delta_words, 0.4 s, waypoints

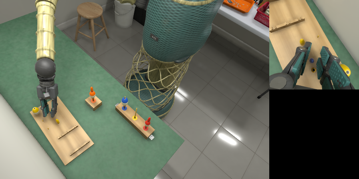R -315 870 419, 0 85 -52, -100 0 1, 25. Base. Camera 1735, 11 82 56, 99 -13 0

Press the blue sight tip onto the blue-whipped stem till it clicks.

R down 21 tipaway 0 B500500500
